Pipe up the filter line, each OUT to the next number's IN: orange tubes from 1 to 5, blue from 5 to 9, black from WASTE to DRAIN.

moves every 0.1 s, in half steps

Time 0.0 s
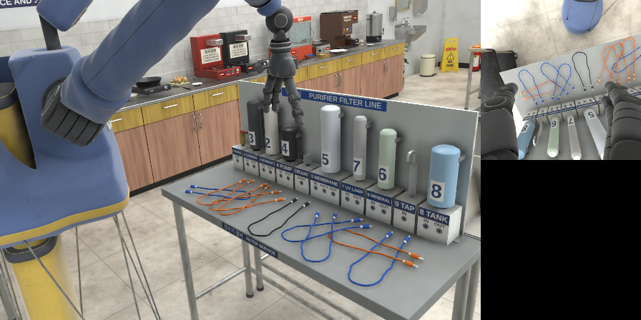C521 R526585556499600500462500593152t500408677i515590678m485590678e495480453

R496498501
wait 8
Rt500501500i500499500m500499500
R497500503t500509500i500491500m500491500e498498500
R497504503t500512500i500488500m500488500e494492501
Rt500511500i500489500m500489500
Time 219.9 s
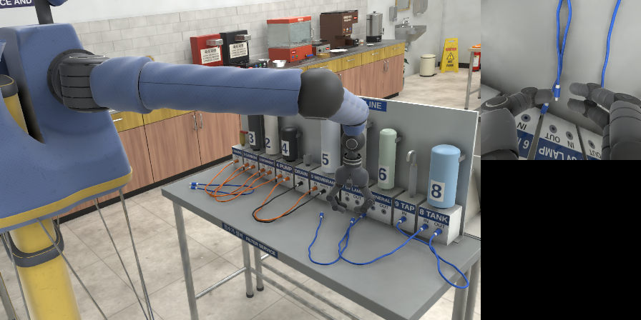C521 R581684577495600502408494539029t500473659i515525660m485524660e538555487

R473488528509500521500t500483510i500517512m500517512
R468486531509500525500t500485513
R473488526509500521500i500507508m500507508
R483492518507500513500i500505504m500505504
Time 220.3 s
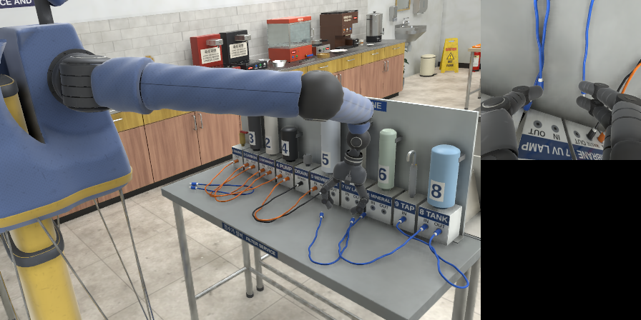C521 R575682583480598509410478538063t500456672i515541673m485541673e538557490

R490494508504500507500t500497502
R494496501t500500501
Rt500501499
hold
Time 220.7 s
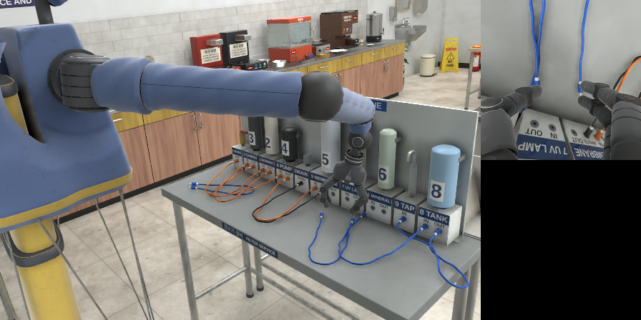C521 R574682584477597510411475538066t500455673i515544674m485543674e538558491

Rt500499499
Rt500499500
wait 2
R496508501
R498518500
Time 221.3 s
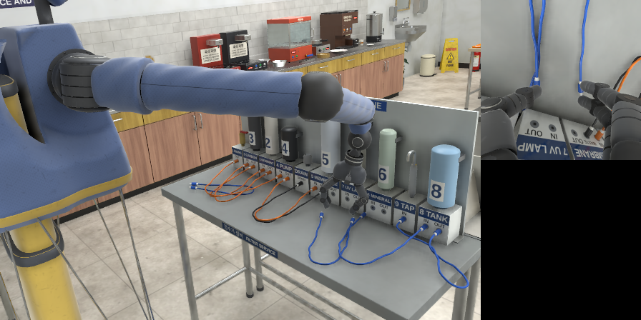C521 R574683584477597510411476538066t500455673i515544674m485544674e538558491

R498524500
R498522502
R496516501
R496510501
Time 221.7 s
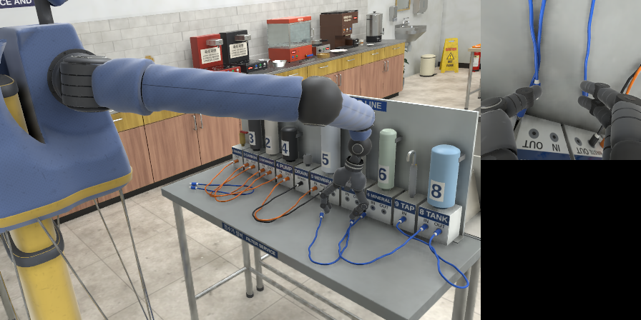C521 R574688584477597509411476538066t500455672i515544674m485544674e538561492

R492506502t500499501
R489504506
R486504511
R481504516t500497501
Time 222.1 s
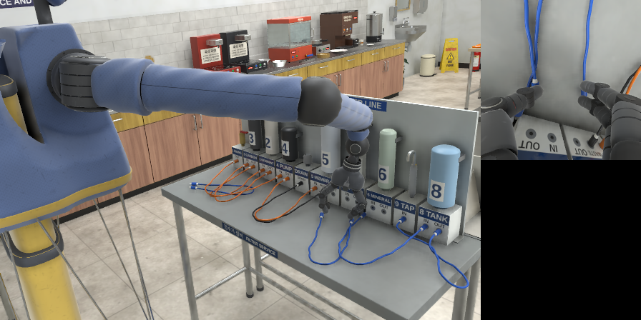C521 R573689586478597509411476538065t500456673i515544674m485544674e538561493

R478502519t500497501
R474494524t500499500
R476494522
R481494516t500501500
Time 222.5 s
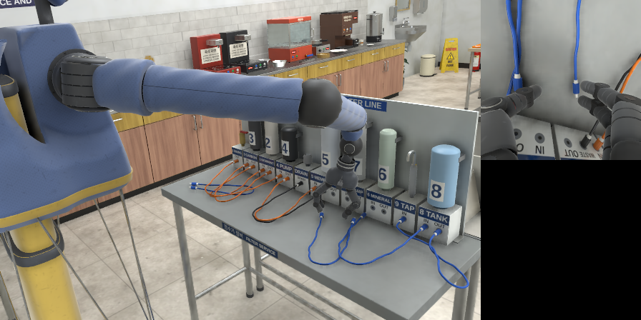C521 R569690590478597509411476538067t500454673i515544674m485544674e538563495

R490484508
R497476503
R498474500
R496476501
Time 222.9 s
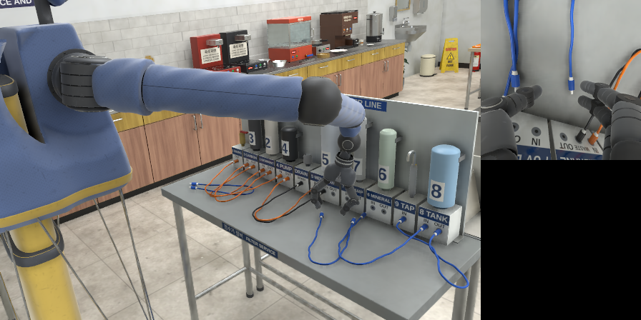C521 R568686591478597510411476538066t500455673i515544674m485544674e539561494

hold
hold
hold
hold
hold
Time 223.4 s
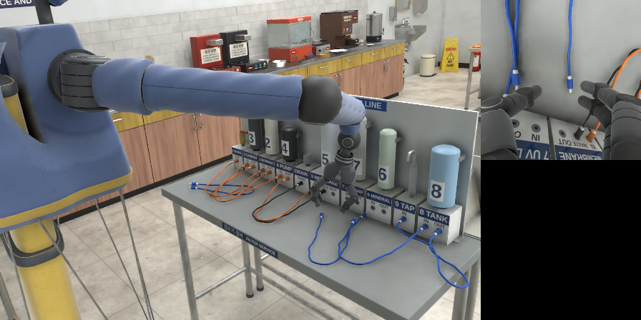C521 R568684591477597510411476538066t500455673i515544674m485544674e539560494

hold
R502496491496502493500t500505493i500492487m500492487
R511496483493502485500t500511487i500488486m500489486
R517494476491504479500t500511486i500489488m500489488
